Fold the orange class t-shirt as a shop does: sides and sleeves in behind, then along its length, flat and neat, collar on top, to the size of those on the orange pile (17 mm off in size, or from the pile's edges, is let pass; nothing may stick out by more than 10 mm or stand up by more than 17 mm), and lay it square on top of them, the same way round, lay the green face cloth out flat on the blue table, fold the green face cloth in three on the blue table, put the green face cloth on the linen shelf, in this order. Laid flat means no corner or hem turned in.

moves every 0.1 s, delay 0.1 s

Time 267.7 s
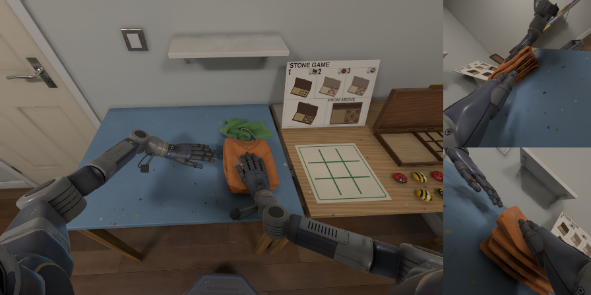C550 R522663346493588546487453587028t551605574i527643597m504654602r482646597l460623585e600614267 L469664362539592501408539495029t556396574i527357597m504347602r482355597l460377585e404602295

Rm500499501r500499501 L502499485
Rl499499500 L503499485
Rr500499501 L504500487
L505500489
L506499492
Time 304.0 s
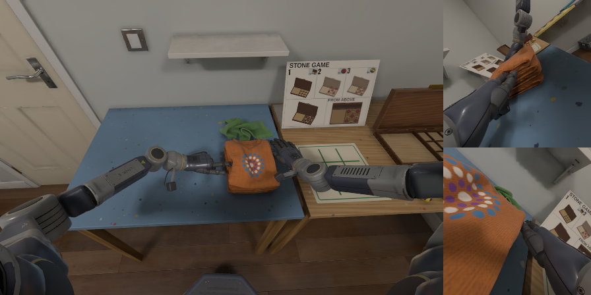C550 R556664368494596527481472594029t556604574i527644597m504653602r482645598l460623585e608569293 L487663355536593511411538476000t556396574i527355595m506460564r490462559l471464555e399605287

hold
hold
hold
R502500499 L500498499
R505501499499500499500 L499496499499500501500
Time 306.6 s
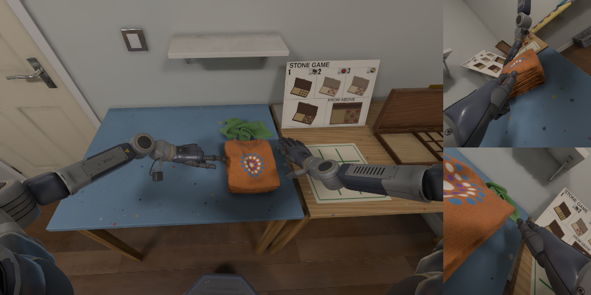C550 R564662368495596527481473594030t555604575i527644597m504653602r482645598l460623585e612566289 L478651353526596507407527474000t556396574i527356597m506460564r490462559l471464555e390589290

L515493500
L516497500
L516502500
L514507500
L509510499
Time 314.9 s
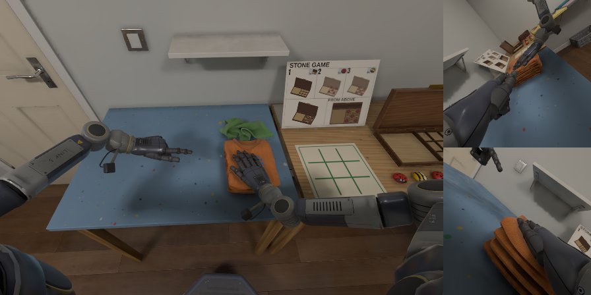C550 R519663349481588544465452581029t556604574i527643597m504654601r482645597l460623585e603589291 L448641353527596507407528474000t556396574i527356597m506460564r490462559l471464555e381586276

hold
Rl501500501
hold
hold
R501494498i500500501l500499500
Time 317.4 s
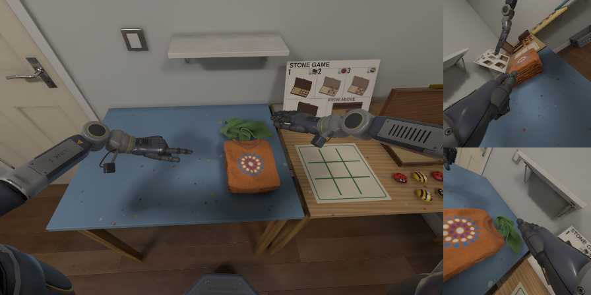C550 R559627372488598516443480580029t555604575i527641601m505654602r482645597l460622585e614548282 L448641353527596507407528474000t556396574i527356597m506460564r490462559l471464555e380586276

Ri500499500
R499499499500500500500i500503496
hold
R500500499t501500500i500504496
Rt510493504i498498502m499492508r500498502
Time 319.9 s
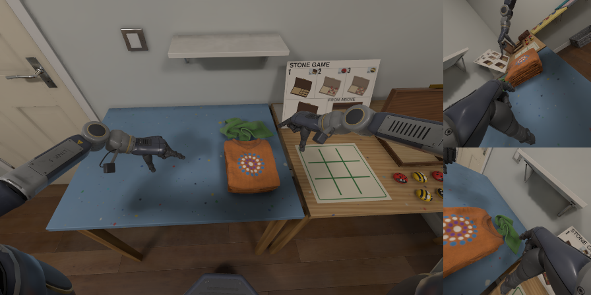C550 R559627373488598516443480580072t515488623i515606624m506543575r490540566l479539560e614548283 L448641353527596507407528474071t516512623i515394623m506457574r490460566l479461559e380586276

Re502507499
Re504513497
Re505517496
hold
hold
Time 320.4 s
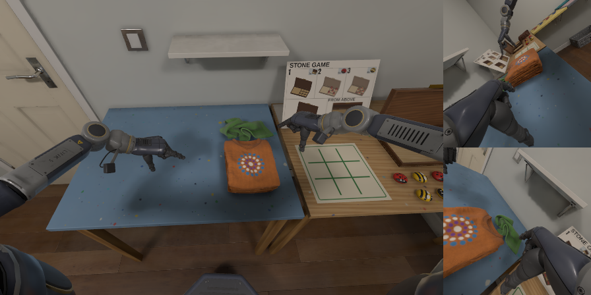C550 R559627373488598516443480580072t515488623i515606624m506543575r490540566l479539560e616553281 L448642353527596507407528474071t515512623i515394623m506457574r490460566l479461560e380586276

R500499499
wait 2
B503500500
B512500500
B525500500
B536500500
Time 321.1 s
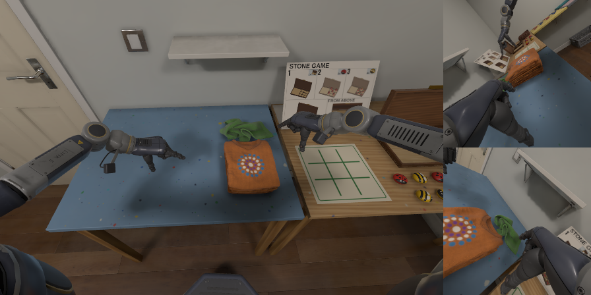C550 R559627374488598516443480580072t515488623i515606624m506543575r490540566l479539560e616554285 L448641354527596508407528475071t515512623i515394623m506457574r490460566l479461560e381586280

B543500500
B546500500
B544500500
B538500501
B529500501
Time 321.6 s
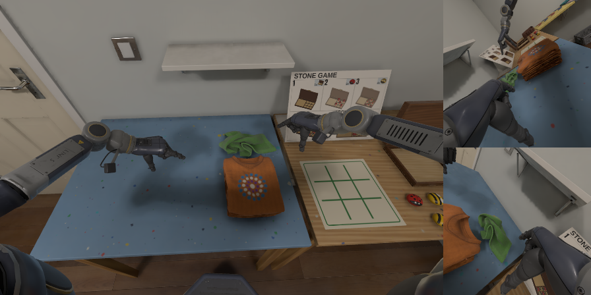C550 R559628372488598515443480580072t515488623i515606624m506543575r490540566l479539560e616553282 L448642352527596507407527474071t515512623i515394623m506457574r490460566l479461560e380586276

B517500500
hold
hold
B500500500
hold
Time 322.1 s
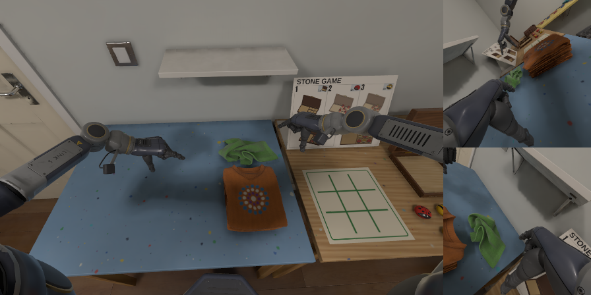C550 R559627372488598516443480580072t515488623i515606624m506543575r490540566l479539560e616553281 L448641352527596507407528475071t515512623i515394623m506457574r490460566l479461560e380586276

hold
hold
hold
hold
hold
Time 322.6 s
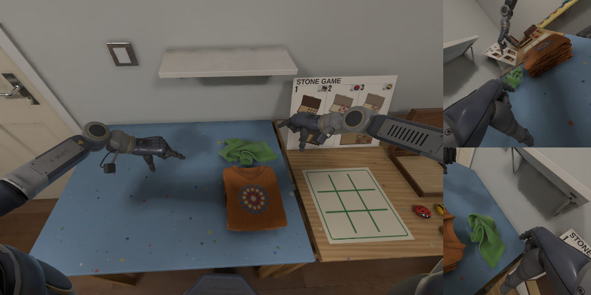C550 R559627372488598516443480580072t515488623i515606624m506543575r490540566l479539560e616553281 L448642352527596507407528474071t515512623i515394623m506457574r490460566l479461560e380586275

hold
hold
hold
hold
hold
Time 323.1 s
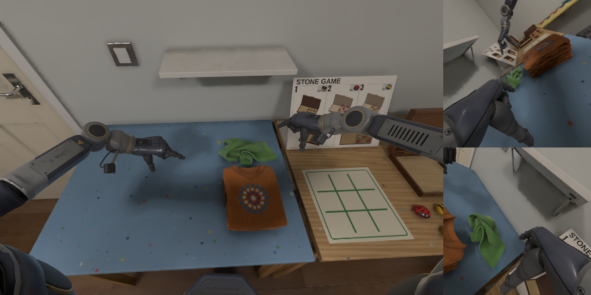C550 R559627373488598516443480580072t515488623i515606624m506543575r490540566l479539560e616553281 L448642353527596507407528474071t515512623i515394623m506457574r490460566l479461560e380586276

hold
hold
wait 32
R498501501499496499500t500512502i500492502
R496503503498492497500t500516502i500488502
R493506505497489496500i500489501
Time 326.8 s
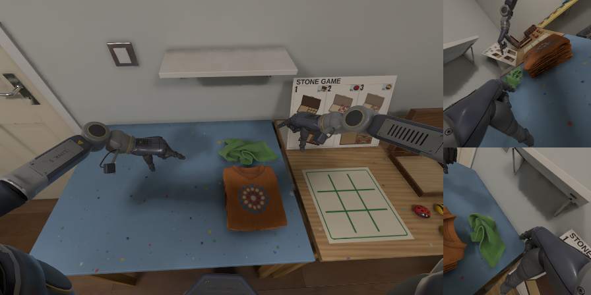C550 R559628373488598514439482577065t515492624i515601625m506543575r490540566l479539560e615556283 L448642353527596507407528474071t515512623i515394623m506457574r490460566l479461560e380586276

R492508506497486495500i500488500
R492510505496486496500t500505500i500489500
R492511504496487496500t500501499i500488500
R493512504497488496500t500500498i500489500
R493513504498489496500t500506499i500489500e485509518
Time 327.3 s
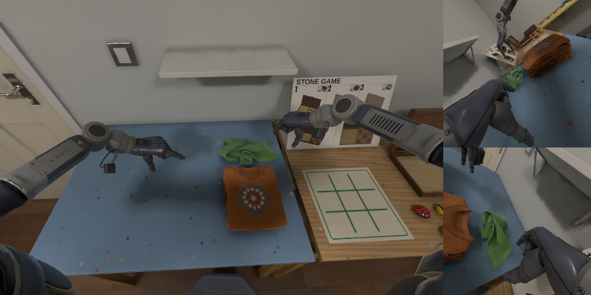C550 R555633376494600505421492561042t515505625i515582626m506543575r490540566l479539560e609564292 L448642353527596507407528474071t515512623i515394623m506457574r490460566l479461560e380586276

R494514504498491497500t500508499i500494500e485508517
R494515504498492497500t500510500i500495500
R495516503498493498500t500511500i500496500
R496516503499494498500t500502500i500498500
R496517502t500503500i500493499m500500499r500500499l500501499
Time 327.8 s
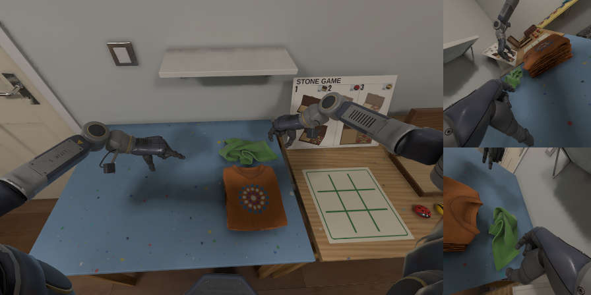C550 R552642378499600501412499547025t515517625i516572626m506543575r490540566l479539560e602570299 L448641353527596507407528474071t515512623i515394623m506457574r490460566l479461560e380586276

R496518501500498499500t499502500i499499500m500501500r501500500l500501500
R498519501t499505500
R498521501t500501500i500501500e490512506
R498522501t501507499i501493499m500500499r500500499l500500499e490512505
R499521500t501502500i500500499m500499500r499500500l500499500e491514503
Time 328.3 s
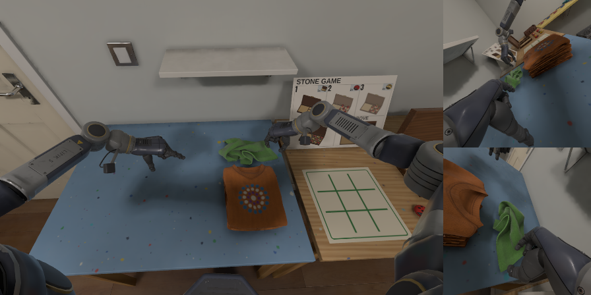C550 R550653380500600500411500545022t515520625i515571625m506544574r491540566l479539560e597577302 L448641353527596507407528474071t515512623i515394623m506457574r490460566l479461560e380586276

R499517499t500502500i499501500e492513503
R499512499m500500501e493509503
R500506499
R500501499
hold
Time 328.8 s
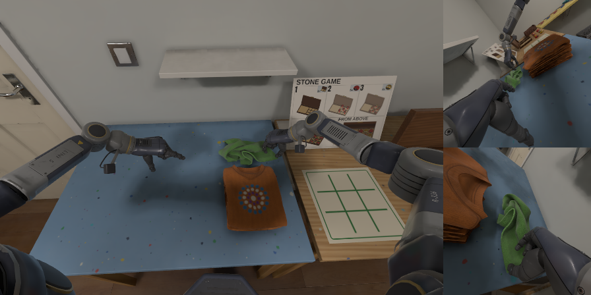C550 R550661380500600501411500545019t515523624i515571625m506543575r490540566l478539560e595581302 L448642353527596507407528474071t515512623i515394623m506457574r490460566l479461560e381586276

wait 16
R500502500
R500504501
R500503501
R500500500
hold
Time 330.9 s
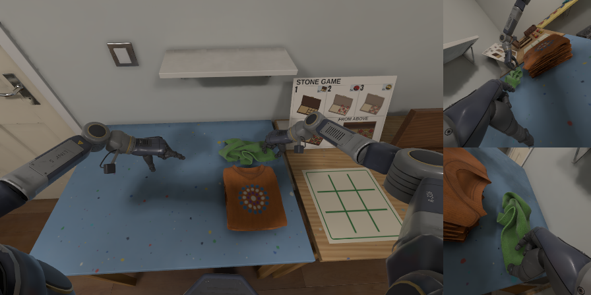C550 R549662381500600500411500545019t515523624i515571625m506543575r490540566l478539560e594582303 L448642352527596507407528474071t515512623i515394623m506457574r490460566l479461560e381586275

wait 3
R500500499
R500501499
R500502499
R500502499
R500502498
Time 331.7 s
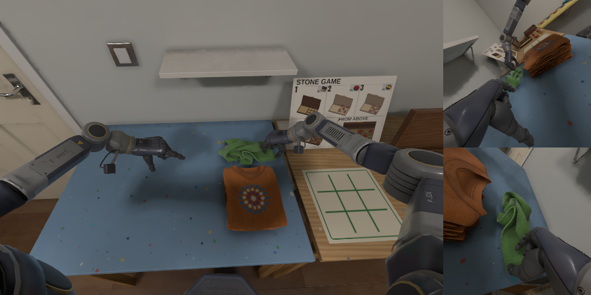C550 R550663381500600501411500545019t515523624i515571625m506543575r490540566l478539560e593583303 L448642353527596507407528474071t515512623i515394623m506457574r490460566l479461560e381586276

R500503498
R500502499
hold
hold
Ri500501500
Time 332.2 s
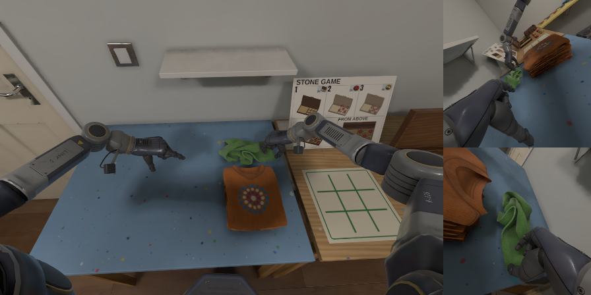C550 R550663381500600501411500545020t515522624i515571625m506543575r490540566l478539560e593583303 L448642353527596507407528474071t515512623i515394623m506457574r490460566l479461560e381586276

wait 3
Rt500505500i500496500
hold
R499502499t500505500i500496500
R498502499t500505500i500495500
Rt500505500
R499502499t500505500i500495500
